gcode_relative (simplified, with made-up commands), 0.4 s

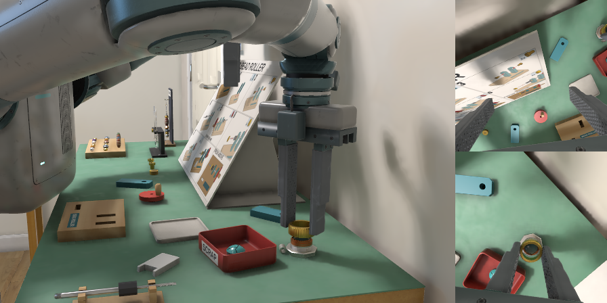R 542 -163 46, 0 0 -100, 78 -62 0, 37. L 434 87 235, 0 0 -100, 0 -100 0, 128. Camera 468 -824 275, -5 98 -19, 100 5 0

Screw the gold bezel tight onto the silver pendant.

T1 G91 G1 X-0.1 Y0.5 Z-12.6 A0.0 B0.0 C0.0 S0.0
T2 G91 G1 X0.0 Y-0.1 Z0.0
